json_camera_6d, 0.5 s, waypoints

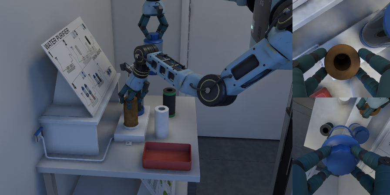R 27 -249 1248, 1 89 45, -95 14 -26, 28, tips 19 -22 129, 19 22 131, -19 21 130, -19 -21 130. L -59 11 1228, -27 73 62, 62 -36 69, 49, tips 19 34 131, 19 -31 131, -19 -31 131, -19 31 131. Base. Camera 1496, -1 -89 -45
{"right": {"position": [0.027, -0.249, 1.248], "rotation": [0.300, 0.427, -0.853, -0.954, 0.142, -0.265], "gripper": 0.028, "thumb": [0.019, -0.022, 0.129], "index": [0.019, 0.022, 0.131], "middle": [-0.019, 0.021, 0.130], "ring": [-0.019, -0.021, 0.130]}, "left": {"position": [-0.059, 0.011, 1.228], "rotation": [-0.734, -0.577, 0.359, 0.623, -0.361, 0.694], "gripper": 0.049, "thumb": [0.019, 0.034, 0.131], "index": [0.019, -0.031, 0.131], "middle": [-0.019, -0.031, 0.131], "ring": [-0.019, 0.031, 0.131]}, "base": [0.000, 0.000, 0.000]}

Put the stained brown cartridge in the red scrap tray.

{"right": {"position": [0.027, -0.249, 1.247], "rotation": [0.300, 0.428, -0.852, -0.954, 0.142, -0.265], "gripper": 0.013, "thumb": [0.018, -0.003, 0.122], "index": [0.020, -0.009, 0.115], "middle": [-0.018, -0.008, 0.117], "ring": [-0.018, 0.008, 0.116]}, "left": {"position": [-0.061, 0.027, 1.238], "rotation": [-0.732, -0.581, 0.356, 0.624, -0.361, 0.693], "gripper": 0.061, "thumb": [0.019, 0.039, 0.131], "index": [0.019, -0.039, 0.131], "middle": [-0.019, -0.039, 0.131], "ring": [-0.019, 0.039, 0.131]}, "base": [0.000, 0.000, 0.000]}
